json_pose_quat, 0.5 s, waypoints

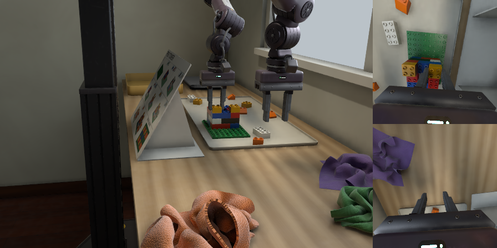R 355 -348 135, 0 0 -100, -100 3 0, 40. L 275 -36 90, 0 0 -100, -100 3 0, 30. Base. Camera -33 -1217 394, 16 94 -29, 99 -17 1
{"right": {"position": [0.355, -0.348, 0.135], "rotation": [0.002, 0.697, -0.718, -0.001], "gripper": 0.040}, "left": {"position": [0.275, -0.036, 0.090], "rotation": [0.001, -0.695, 0.719, 0.000], "gripper": 0.030}, "base": [0.000, 0.000, 0.000]}

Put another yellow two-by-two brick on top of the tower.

{"right": {"position": [0.355, -0.348, 0.136]}, "left": {"position": [0.275, -0.036, 0.089], "rotation": [0.000, -0.695, 0.719, 0.000], "gripper": 0.040}}
